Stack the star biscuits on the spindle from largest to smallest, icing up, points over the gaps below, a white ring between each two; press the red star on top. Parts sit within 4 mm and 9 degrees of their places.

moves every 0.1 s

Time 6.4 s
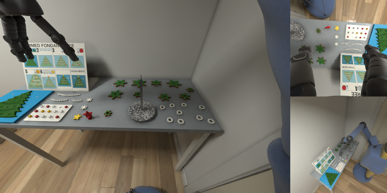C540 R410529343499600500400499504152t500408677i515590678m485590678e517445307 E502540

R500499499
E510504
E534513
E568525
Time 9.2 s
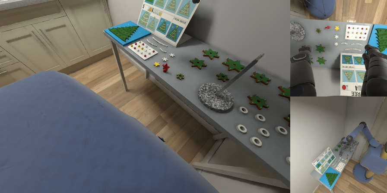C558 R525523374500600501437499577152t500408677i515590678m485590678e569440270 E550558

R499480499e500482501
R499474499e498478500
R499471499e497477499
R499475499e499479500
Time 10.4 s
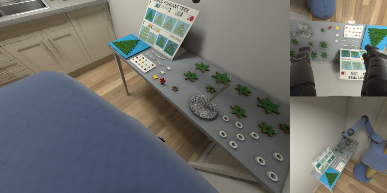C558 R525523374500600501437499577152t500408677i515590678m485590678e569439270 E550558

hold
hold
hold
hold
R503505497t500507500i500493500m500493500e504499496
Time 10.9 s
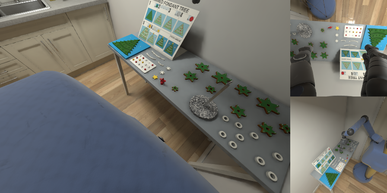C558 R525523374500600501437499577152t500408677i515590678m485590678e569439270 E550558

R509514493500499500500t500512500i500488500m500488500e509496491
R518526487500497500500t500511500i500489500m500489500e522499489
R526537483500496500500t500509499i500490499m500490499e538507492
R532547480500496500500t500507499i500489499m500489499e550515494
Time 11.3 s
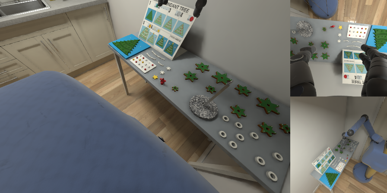C558 R532534370500600500434500575133t500421677i515577678m485577678e578439266 E550558

R535553478500495500500t500506500i500489500m500489500e553519495
R535554477500494500500t500506500i500488500m500488500e551521494
R535554477500493500500t500507500i500487500m500487500e547521494
R535554477500493500500t500508500i500488500m500488500e543522494
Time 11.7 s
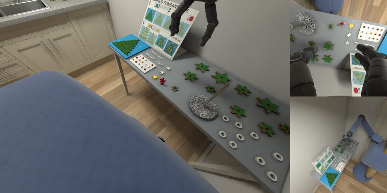C558 R547558361500600500428500569111t500429677i515562678m485562678e599447263 E550558

R535555477500493500500t500508500i500488500m500488500e541523495
R535554478500493500500t500508500i500488499m500488499e538524495
R534552478500494499500t500509500i500488495m500488495e535524495
R532549479500495499500t500510500i500488490m500488490e532523495
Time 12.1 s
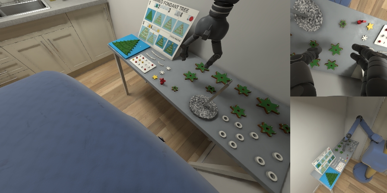C558 R562581351500600500421500562086t500439677i515547677m485547677e616457261 E550558

R528543482500496500500t500510500i500493493m500493493e527521496
R520531488t500510500i500495493m500495493
R512519492500499499500t500511493i500498495m500498495
R504507496t500512488i500498496m500498496
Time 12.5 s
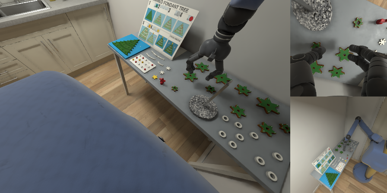C558 R572596345500600500419500558064t500452676i515538667m485538667e624464259 E550558

R499501499t500509494i500498498m500498498
Rt500510501i500493497m500493497
Rt500499500i500501500m500501500
Rt500502496i500500499m500500499
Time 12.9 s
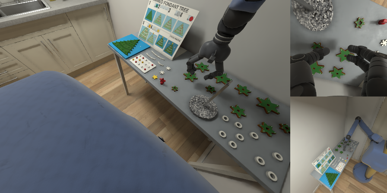C558 R572597345500600500419500558048t500463670i515534664m485534664e625464259 E550558

Rt500505495i500497499m500497499
Rt500499495i500502500m500502500
R498497501
Ri500504501m500504501
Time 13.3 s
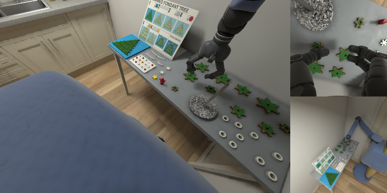C558 R572596345500600500419500558052t500462663i515536664m485536664e624464259 E550558

hold
hold
B500502500
B500507500
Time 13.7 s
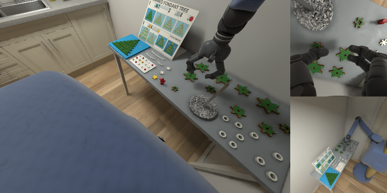C558 R572596345500600500419500558054t500461663i515537664m485537664e624464259 E550558

B500514500
R497500501 B500522499
B499530499
B499537499
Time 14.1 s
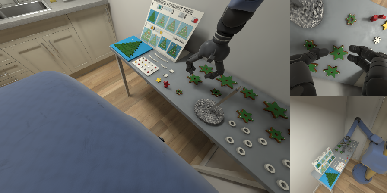C558 R571597345500600500419500558054t500461663i515537664m485537664e625464258 E550558

B499544499
B499550499
B499556499
B499561499
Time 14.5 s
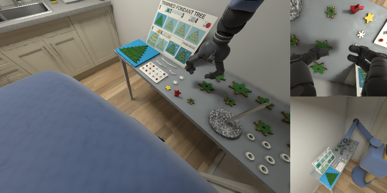C558 R572597345500600500419500558054t500461663i515537664m485537664e624464260 E550558

B499565499
B499568499
B499570499
B499573499
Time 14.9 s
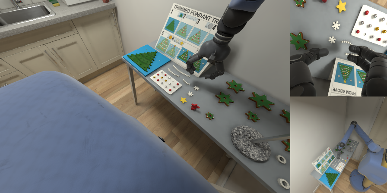C558 R572597345500600500419500558054t500461663i515537664m485537664e627464257 E550558

B499573499
B499573499
B499572499
B499570499
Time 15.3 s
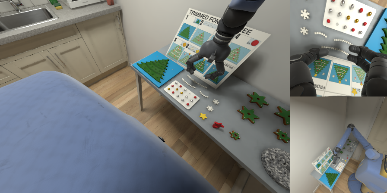C558 R572597345500600500419500558054t500461663i515537664m485537664e627464256 E550558

B499567499
B499564499
B499559499
B499555499
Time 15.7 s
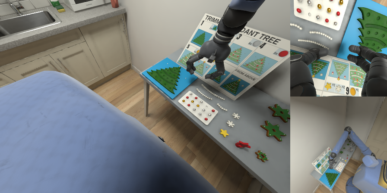C558 R572597345500600500419500558054t500461663i515537664m485537664e626464257 E550558

B499549499
B499543499
B499536499
B500529500
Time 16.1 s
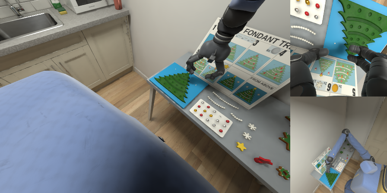C558 R572597345501600500419500558054t500461663i515537664m485537664e626464258 E550558

B500520500
B500513500
hold
hold
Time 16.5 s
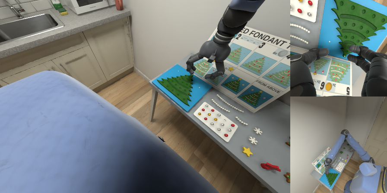C558 R572597345501600500419500558054t500461663i515537664m485537664e625464259 E550558

hold
hold
hold
hold
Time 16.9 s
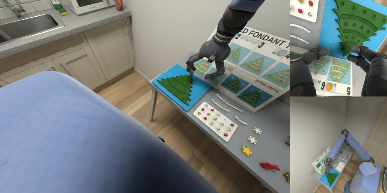C558 R572597345500600500419500558054t500461663i515537664m485537664e624464259 E550558

hold
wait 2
Re502500503
R499500500
Re503498504
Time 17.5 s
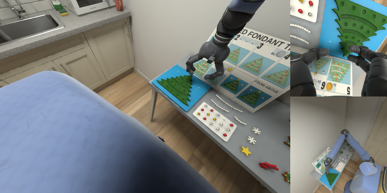C558 R572597345500600500419500558054t500461663i515537664m485537664e625464260 E550558

hold
Re503497505
Re503498506
Re503496506
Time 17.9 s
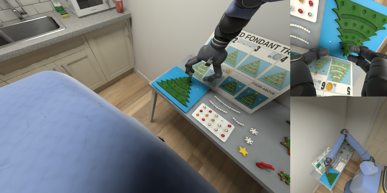C558 R572602345500600500419500558054t500461663i515537664m485537664e625467261 E550558

Re503497506
Re503496506
Re503496507
Re504496507
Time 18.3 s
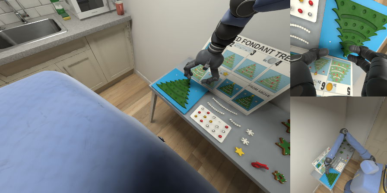C558 R572607345500600500419500558054t500461663i515537664m485537664e626470264 E550558

Re504495508
Re504495508
Re504494508
Re504495508
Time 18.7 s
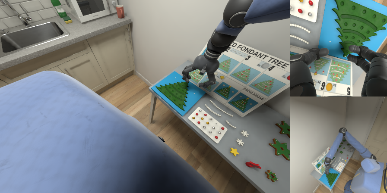C558 R572615345500600500419500558054t500461663i515537664m485537664e627474267 E550558

Re504495508
Re504494509
Re504493509
Re504494510
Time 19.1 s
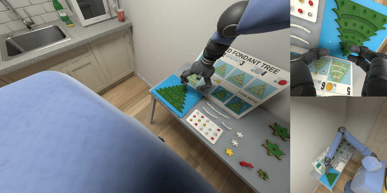C558 R572623345500600500419500558054t500461663i515537664m485537664e628480271 E550558

Re503494510
Re503494509
Re504495508
Re504495508
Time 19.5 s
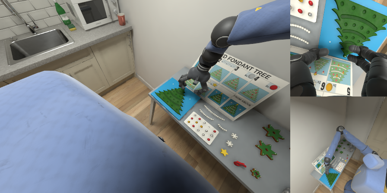C558 R572632345500600500419500558054t500461663i515537664m485537664e629485274 E550558

Re503495508
Re503496508
Re503496508
Re503495508
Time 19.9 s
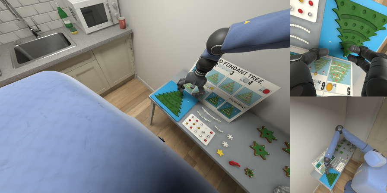C558 R572641345500600500419500558054t500461663i515537664m485537664e630492278 E550558

Re502495508
Re502495508
Re503496507
Re502496507
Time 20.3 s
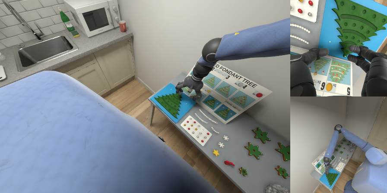C558 R572650345500600500419500558054t500461663i515537664m485537664e630498281 E550558

Re502496507
Re502496507
Re502496507
R498499500e502496507
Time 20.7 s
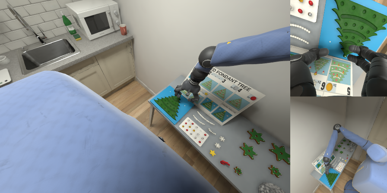C558 R572659344500600500419500558054t500461663i515537664m485537664e631505284 E550558

Re501496507
Re501496506
Re502497505
R499498500e502496505
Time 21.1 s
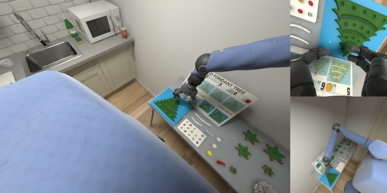C558 R572668344501600500419500558054t500461663i515537664m485537664e631511287 E550558

Re501496506
Re500496506
Re501497505
Re501497505
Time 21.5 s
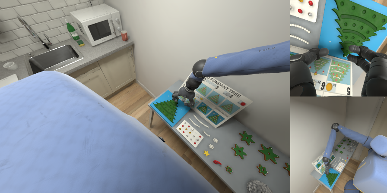C558 R571677344500600500419500558054t500461663i515537664m485537664e631519290 E550558

R499498501e500496505
Re500496504
Re501498503
Re501498503
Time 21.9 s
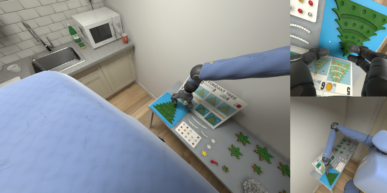C558 R572685344501600500419500558054t500461663i515537664m485537664e630525292 E550558

Re501498503
Re501499502
Re500498502
R498498499e499498502
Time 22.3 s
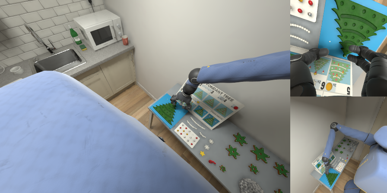C558 R572691345500600500419500558054t500461663i515537664m485537664e630529293 E550558

Re500498501
Re501500501
hold
Re500499501
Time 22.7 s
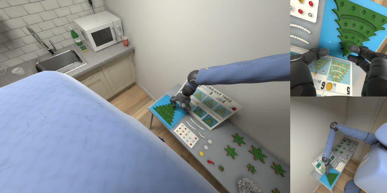C558 R571695344501600500419500558054t500461663i515537664m485537664e630532294 E550558

hold
Re501499500
hold
hold
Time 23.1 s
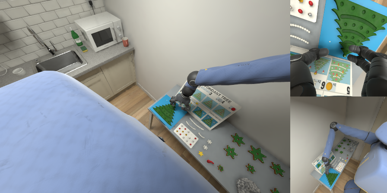C558 R571696344501600500419500558054t500461663i515537664m485537664e629534294 E550558

hold
hold
E499500
E489498
E469495
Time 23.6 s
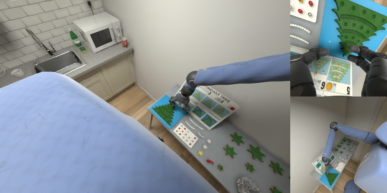C558 R569697346501600500418500557054t500461663i515537664m485537664e628534297 E549558

E441491
E411487
E384483
E362480
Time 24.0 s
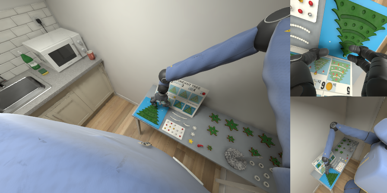C555 R521698363500600500402500522054t500461663i515537664m485537664e595535340 E527555

E345477
E334476
E331475
E334476
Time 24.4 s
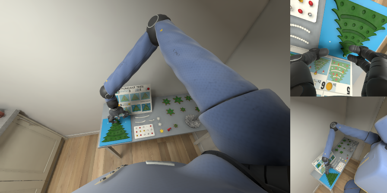C549 R431699346500600501411500454054t500461663i515537664m485537664e502537376 E487549

E344477
E361479
E384483
E412487
